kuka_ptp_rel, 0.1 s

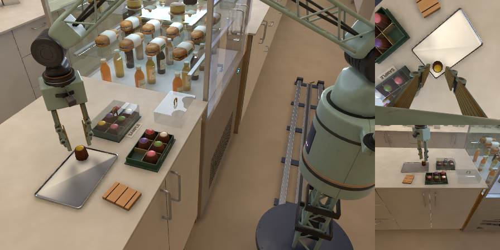R joints -26 58 70 0 52 68, 907 419 82, 0 0 -100, 68 73 0, 54. Torso joints 269. Base. Camera 282 1014 748, 27 -74 -61, -94 -35 1

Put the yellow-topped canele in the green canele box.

PTP_REL {A1 0.05, A2 0.42, A3 0.06, A4 0.01, A5 -0.48, A6 -0.06}
